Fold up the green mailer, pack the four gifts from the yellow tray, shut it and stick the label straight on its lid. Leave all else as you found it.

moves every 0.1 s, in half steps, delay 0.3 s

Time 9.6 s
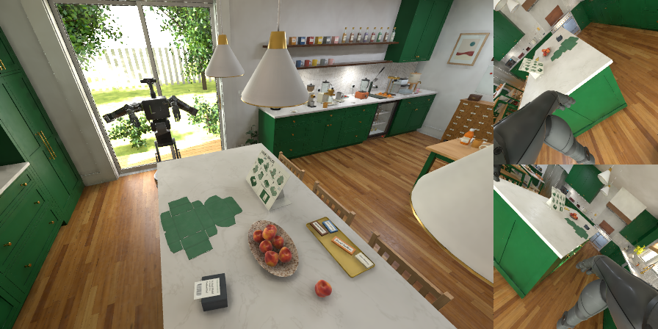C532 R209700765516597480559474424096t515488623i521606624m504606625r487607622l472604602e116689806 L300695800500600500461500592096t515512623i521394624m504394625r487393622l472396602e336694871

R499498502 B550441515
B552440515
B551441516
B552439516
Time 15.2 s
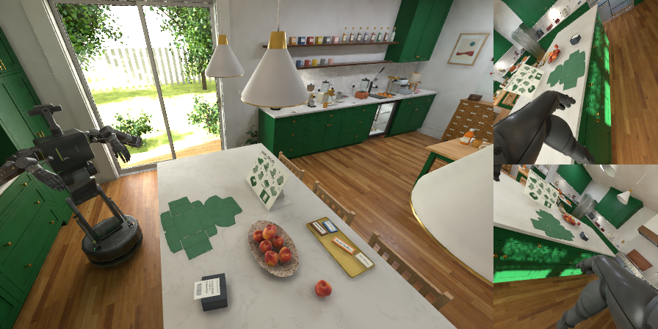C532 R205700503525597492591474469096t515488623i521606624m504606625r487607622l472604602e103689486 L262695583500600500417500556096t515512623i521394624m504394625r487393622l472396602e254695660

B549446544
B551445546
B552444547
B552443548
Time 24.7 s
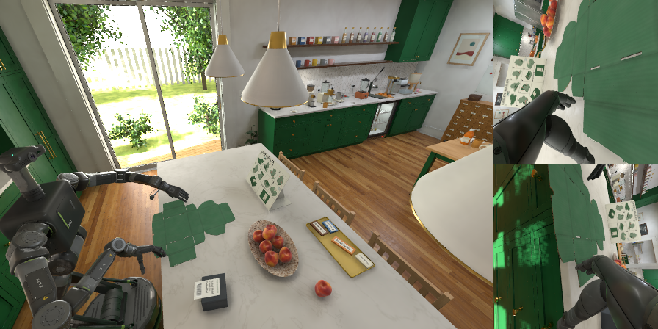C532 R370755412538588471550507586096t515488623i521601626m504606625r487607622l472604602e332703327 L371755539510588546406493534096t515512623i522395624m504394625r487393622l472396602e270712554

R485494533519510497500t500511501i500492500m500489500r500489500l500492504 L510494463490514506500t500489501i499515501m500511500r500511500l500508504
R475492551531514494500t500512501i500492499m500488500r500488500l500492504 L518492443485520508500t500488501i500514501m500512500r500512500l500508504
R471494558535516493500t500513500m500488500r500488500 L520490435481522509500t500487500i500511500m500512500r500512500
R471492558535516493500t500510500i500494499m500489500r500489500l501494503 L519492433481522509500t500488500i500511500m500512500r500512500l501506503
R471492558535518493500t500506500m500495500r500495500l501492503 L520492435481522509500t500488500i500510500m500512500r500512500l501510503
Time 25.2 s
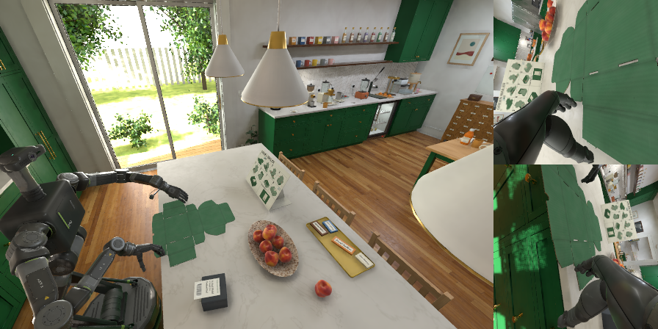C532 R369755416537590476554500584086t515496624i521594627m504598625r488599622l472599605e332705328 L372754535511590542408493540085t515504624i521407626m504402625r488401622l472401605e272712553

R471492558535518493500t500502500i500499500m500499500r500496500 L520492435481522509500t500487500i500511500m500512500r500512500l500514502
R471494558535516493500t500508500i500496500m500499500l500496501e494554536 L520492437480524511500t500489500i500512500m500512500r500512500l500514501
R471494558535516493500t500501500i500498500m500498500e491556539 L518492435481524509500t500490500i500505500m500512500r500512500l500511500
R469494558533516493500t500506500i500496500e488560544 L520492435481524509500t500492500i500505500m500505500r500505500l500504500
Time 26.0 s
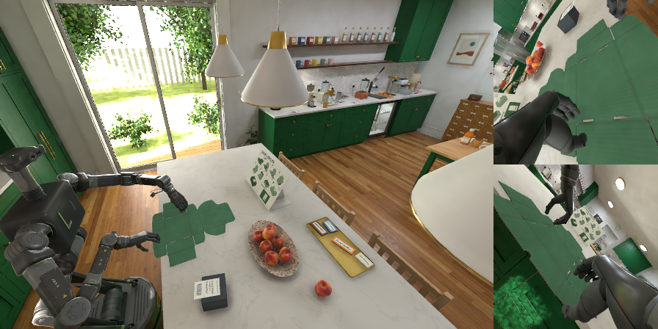C532 R359752440544589509569460561060t515511624i521585625m504586625r488586622l473588609e330724340 L380752509507599515426495567035t515478624i521428626m504428625r488428622l472424609e286711544

R474494547527514493500 L517492447485518508500
R487496525516508496500 L508494471t500501500
Li500499500
L498498499500500500500
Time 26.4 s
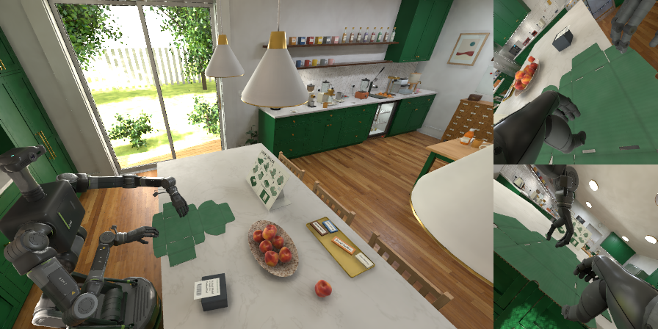C532 R354752452549584524573445541063t515509624i521586625m504586625r488586622l472588609e325736351 L384752496501600502437499578030t515476624i521431625m504430625r488430622l472428609e295711535

hold
hold
R498512499 L496528501
R499526502 L494554500
R499536502 L494560500
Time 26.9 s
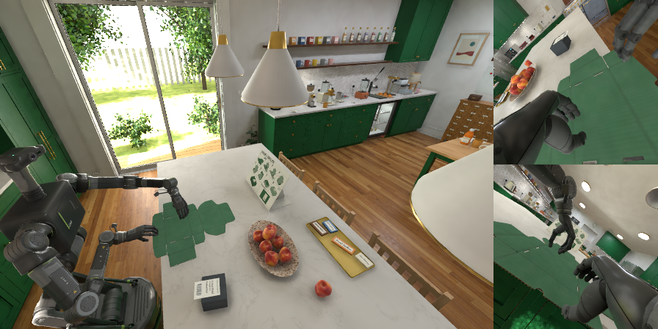C532 R353751454551582527573443537063t515509624i521586625m504586625r488586622l472588609e322740354 L385751493500600500439500579031t515476624i521430626m504430625r488430622l472428609e298710532

R501534502e494502498 L498538499
R499534502e496502499 L498526499
R501532502e496502501 L498528501
R501522502 L496530501m500499500
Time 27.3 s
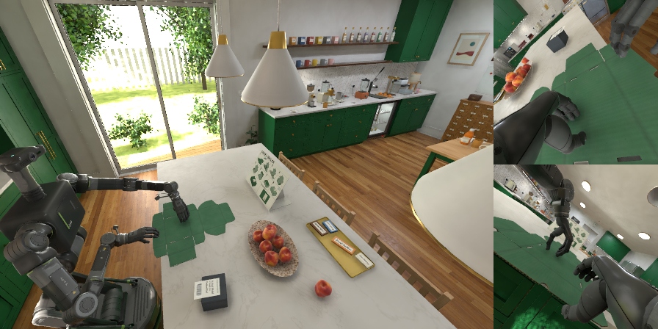C532 R353756454551582527573443538063t515509624i521586625m504586625r488586622l472588609e321741353 L385760494500600500439500579031t515476624i521430625m504430625r488430622l472428609e297714531

Lt500499501
Lt500498500i500501500m499500500
Lt501494500i500502500m500502500
Lt501490498i500504499m500503499
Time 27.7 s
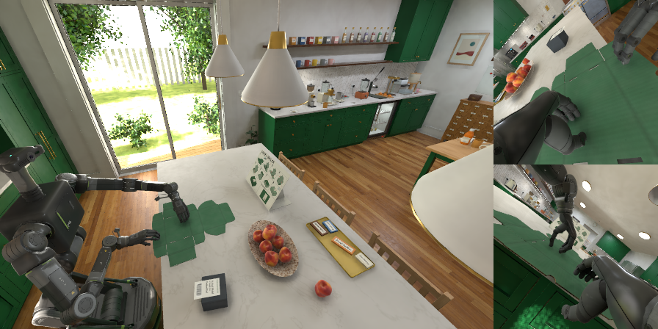C532 R353761454551582527573442537063t515509624i521586625m504586625r488586622l472588609e320741353 L385760493501600500439501579031t515477624i521432625m504431625r488430622l472428609e297714530

hold
Lt501491499m500501500
R506500502 Lt501492499i500503500
L498530501t501493499m500499500
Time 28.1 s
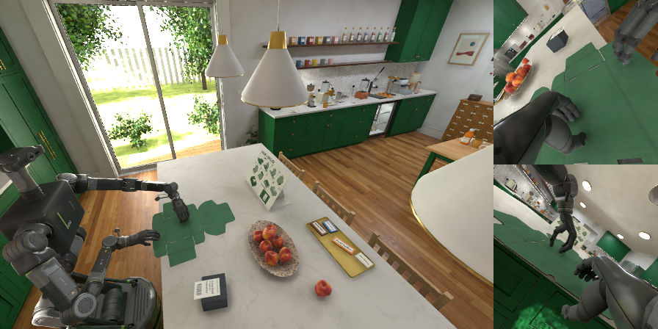C532 R353762454551582527573442538063t515509624i521586625m504586625r488586622l472588609e320741353 L385760493501600500439500579030t515477624i521432625m504432625r488430622l472428609e297714530

Lt501494499i500501500m500499500
Lt500496500i500499500
Lt500496500
Lt500495500
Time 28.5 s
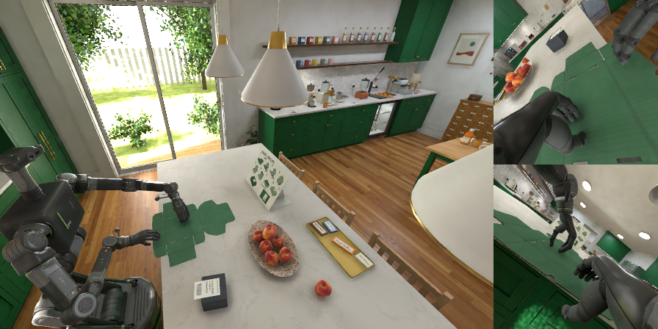C532 R354762454551582527573442538063t515509624i521586625m504586625r488586622l472588609e320741353 L385760493500600500439500579028t515476624i521434625m504433625r488430622l472428609e297714530

R512502503 Lt500494499i500501500
R525504509 Lt500493499
R534500514
R532490513 Lt501492499
R523480508
R515468506
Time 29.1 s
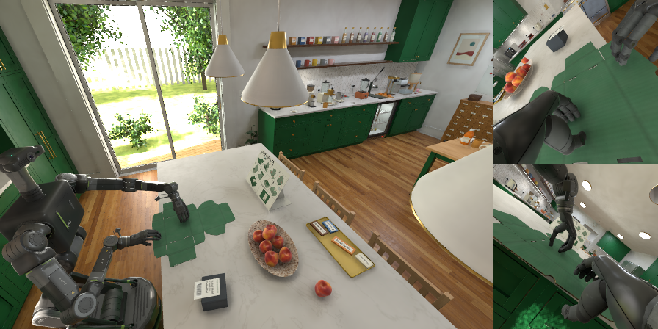C532 R355762455551582527573442538063t515509624i521586625m504586625r488586622l472588609e320741354 L385760493500600500439500579028t515476624i521434624m504432624r488430622l472428609e298714530

R513460506
R517452507e523486513
R523450508e529482514
R530448512t500505500
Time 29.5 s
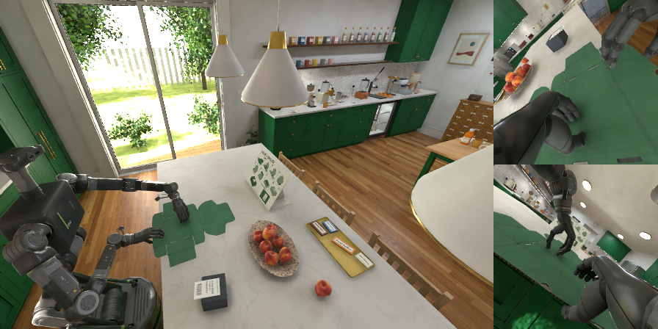C532 R359759457551582527573443538064t515507624i521586625m504586625r488586622l472588609e323740355 L385760493500600500439500579028t515476624i521434624m504432625r488430622l472428609e298714530

R539448517t500507500
R548450520t500509500
R558460524499502502500t500510501
R565472527497502503500t500511501
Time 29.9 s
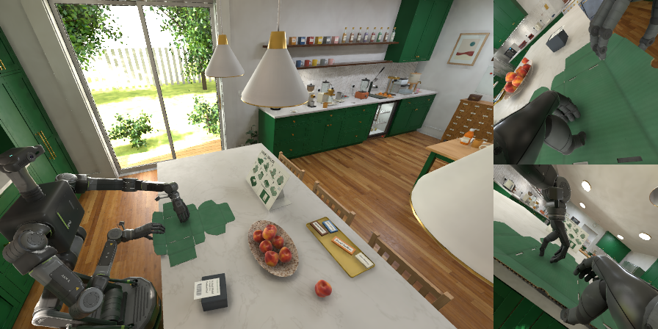C532 R362750458551582527573442538069t515502624i521586625m504586625r488586622l472588609e328737357 L385760493500600500439500579028t515476623i521434624m504432625r488430622l472428609e298714530

R571486528495500509500t500511501e537472531
R573500529491500516500t501511500e538468534
R571514528490500522500t501510500e535468537
R565524527487500523500
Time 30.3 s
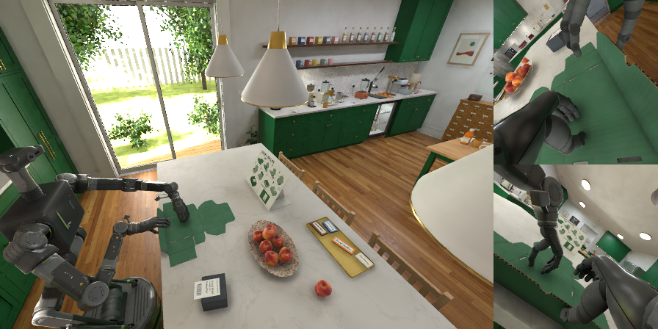C532 R372742462550583526573444538067t515505624i521586625m504586625r488586622l472588609e333734363 L385760494500600500439500579028t515476623i521434624m504432625r488430622l472428609e298714530

R556530522490500520500
R545532517491500516500
R532526511494500513500
R519518505
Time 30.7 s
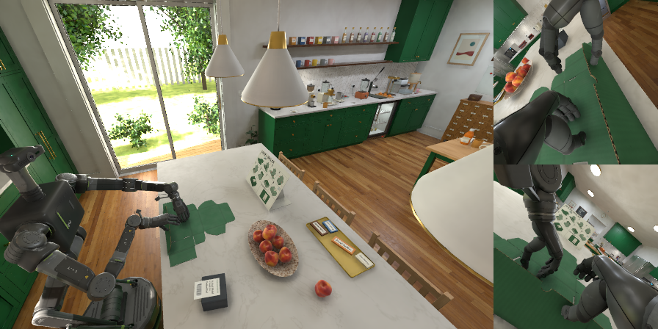C532 R383744467539590520580456541063t515508625i521586625m504586625r488586622l472588609e340728369 L385760494500600500439500579028t515476623i521434624m504432625r488430622l472428609e298714530

hold
Rt501511500 L498530499499502502500
Rt502512500
hold
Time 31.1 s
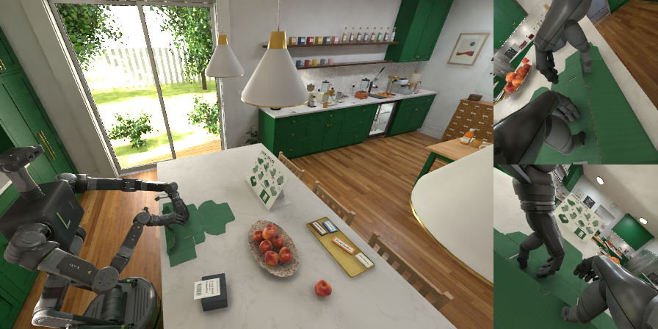C532 R388747469530594516583466543065t514506624i521586625m504586625r488586622l472588609e342726374 L385760494501600500439500579028t515476623i521433624m504432625r488430622l472428609e298714530

Lt500494499
R513520499t502513499
R514526502
R514530502t502514499
R513532499 Lt501493499
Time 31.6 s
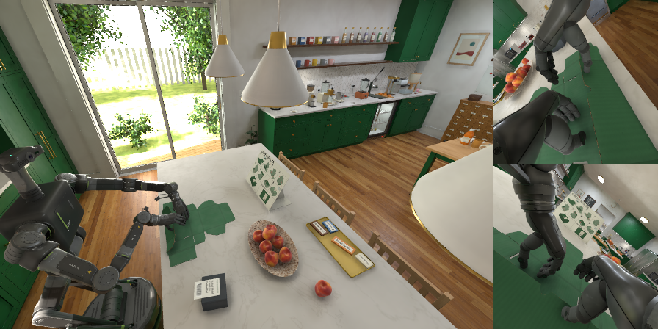C532 R388747469530594516584466543065t514506624i521586625m504586625r488586622l472588609e342726374 L385760494501600500439500579028t515476623i521433624m504432625r488430622l472428609e298714530

R513534499t503515500
R515534500t504515500
R515534500t504514501
R515534498t505514501
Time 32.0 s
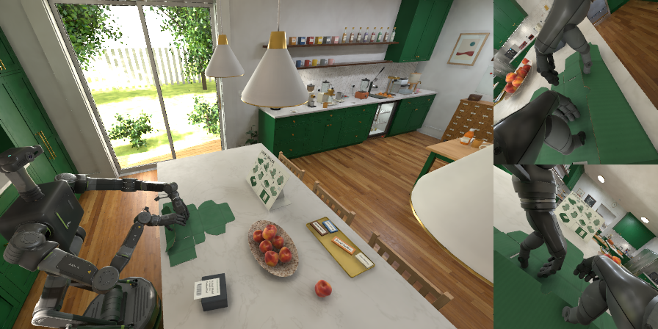C532 R388748469529594516584467543064t513507623i521586625m504586625r488586622l472588609e342726374 L384760494501600500439500579028t515475623i521433624m504432625r488430622l472428609e298714530

R515536498
R515538498t506514501
R515540500
hold
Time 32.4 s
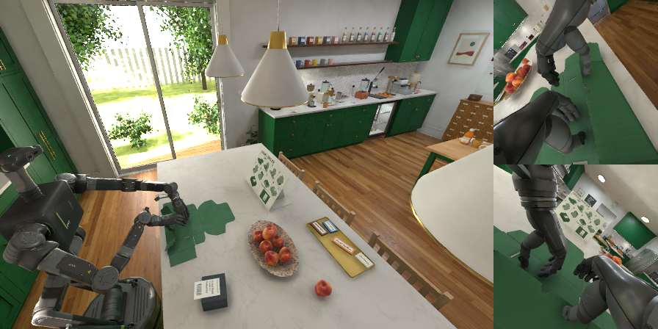C532 R388749470529594516584467544064t513508624i521586625m504586625r488586622l472588609e342726374 L384760494501600500439500579028t515475623i521433624m504432625r488430622l472428609e298714530

R515540498t507514500
hold
R515540498t508515500
hold
hold
Rt508515500
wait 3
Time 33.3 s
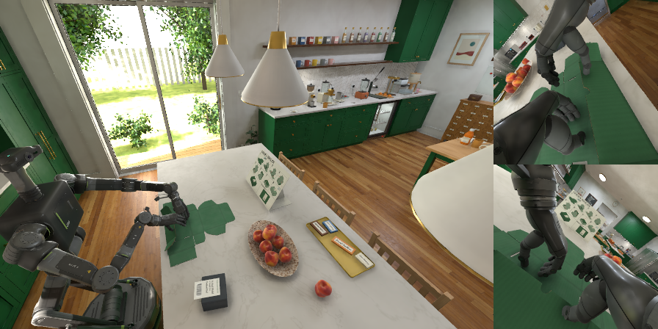C532 R388749469528595515584468544064t514508624i521586625m504586625r488586622l472588609e342726375 L384760494501600500439500579028t514475623i521433624m504432625r488430622l472428609e298714529

Rt509515500
hold
hold
hold
Rt509516500
hold
hold
Rt510516500
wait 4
R512538501
Rt510517500
hold
R514540502t510517499
hold
hold
hold
R512538501
hold
hold
R514540502
hold
hold
R514538502t510517500
hold
hold
R514540502
hold
hold
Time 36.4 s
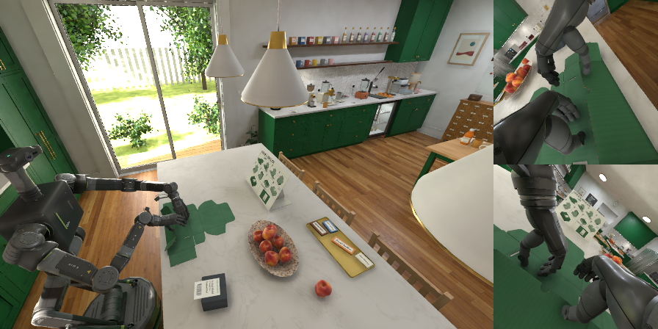C532 R389749469528595515584468544064t515508624i521586625m504586625r488586622l472588609e342726375 L384760494501600500439500579028t514475623i521433624m504432625r488430622l472428609e298714529

R512540501t510518500
hold
Rt510518499
hold
hold
hold
R514538502
hold
hold
hold
R514540502
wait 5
R514538502
Rt509518499
hold
R514540502t509517500
hold
Rt508517500
hold
hold
hold
hold
R512538501
hold
R514540502t507517499
hold
hold
Rt507517500
hold
hold
hold
hold
Rt507517500
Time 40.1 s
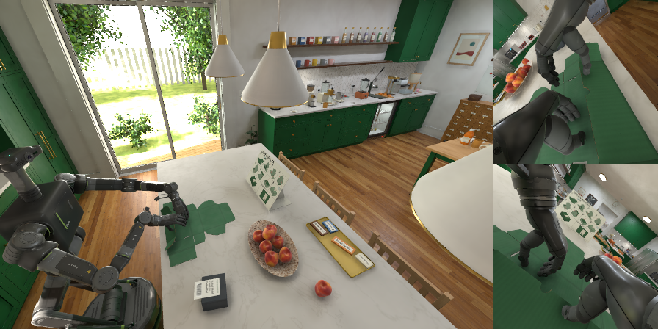C532 R389749469528595515584468544064t514507624i521586625m504586625r488586622l472588609e342726375 L384760494501600500439500579028t514475623i521433624m504432625r488430622l472428609e298714529

hold
hold
hold
hold
hold
hold
hold
hold
hold
hold
hold
hold
hold
hold
Rt506517500
hold
hold
hold
hold
hold
hold
hold
hold
hold
hold
hold
hold
Rt507517500
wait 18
R493500494505502489500
R479494486507502483500
R464484482511502474500
R449480473514502473500t503507499
R429470466513502475500t501501499e470524452
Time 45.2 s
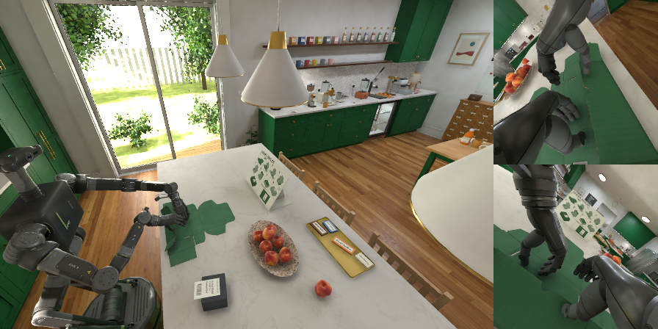C532 R387748469530594515584466543058t517514625i521586625m504586625r488586622l472588609e342726374 L385760494501600500439500579028t515476623i521434624m504432624r488430622l472428609e298714529

R422474453512504480500t499496500e470520450 Lt500491499i500501500
R431484435503510497500t497492500 Lm500501500
R450496420496516513500t495489500
R465502409491520526500t496489500
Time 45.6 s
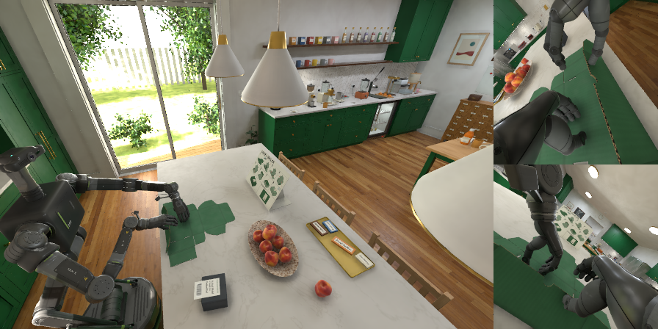C532 R377743464545587522577450539049t521523624i521586625m504586625r488586622l472588609e337731367 L385760494500600500439500580028t516476623i521434624m504432624r488430622l472428609e298714530

R470506408488522530500
R471506409488522530500 Lt500493499m500499500
R472506413488522530500e493486465 Lt500494499i500500501
R483504441490516520500 Lt500495500
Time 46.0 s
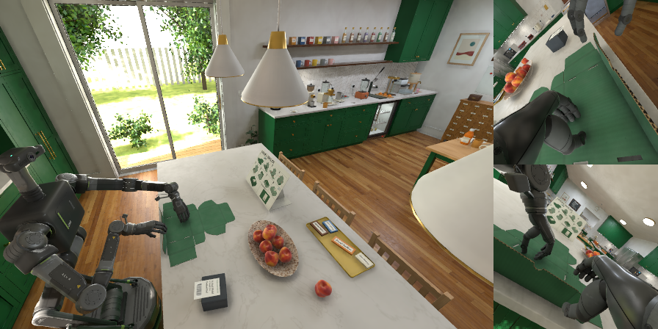C532 R367742448539591515585458532060t516511624i521586625m504586625r488586622l472588609e333732358 L385760494500600500439500580027t516476623i521434624m504433624r488430622l472428609e298714530

R493502473
hold
Lt500496500i500498501
Lt500497500m500499501
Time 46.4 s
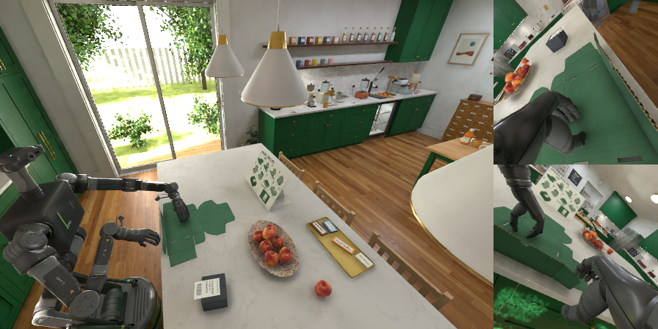C532 R362743434526596506594473523063t516509624i521586625m504586625r488586622l472588609e332730352 L385760493501600500439500579028t515477624i521435625m504432624r488430622l472428609e298714530

Lt500498500i500497500
hold
R502504501 Lt500498500i500496500m500499500
hold
Lt500494499i500500501m501500500
Lt500491499i500502500m500501500
